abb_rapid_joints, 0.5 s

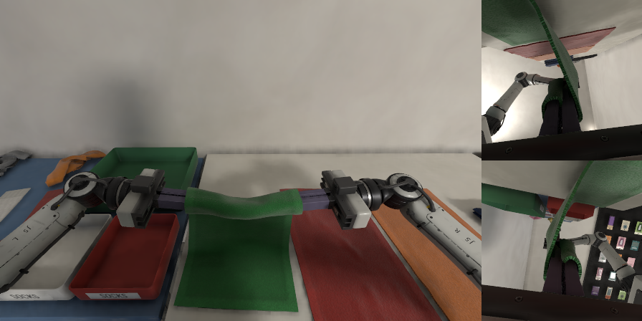R joints 32 44 -29 96 -52 68 -73, 458 -78 983, -1 99 -13, -100 -1 -4, 3. L joints 34 44 -31 97 -53 65 -71, 458 67 984, 0 -99 -15, 100 -1 3, 3. Torso joints 315. Base. Head 0 34. Camera 159 0 1302, 83 0 -56, 0 -100 0
T_ROB_R: MoveAbsJ [32.5,43.7,-29.1,96.2,-52.0,67.6,-72.9], vmax, fine, tool0;
T_ROB_R: g_MoveTo 2.6;
T_ROB_L: MoveAbsJ [33.8,43.7,-31.1,97.4,-53.0,65.5,-71.3], vmax, fine, tool0;
T_ROB_L: g_MoveTo 2.7;
Set_torso [315.2];
Set_base [0.0,0.0,0.0];
Set_head [0.1,34.4];

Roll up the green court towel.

T_ROB_R: MoveAbsJ [30.8,45.0,-28.5,98.6,-51.6,66.8,-72.6], vmax, fine, tool0;
T_ROB_R: g_MoveTo 0.0;
T_ROB_L: MoveAbsJ [32.2,44.9,-30.5,100.0,-52.7,64.5,-70.8], vmax, fine, tool0;
T_ROB_L: g_MoveTo 0.0;
Set_base [10.4,0.0,0.0];
Set_head [0.1,34.5];
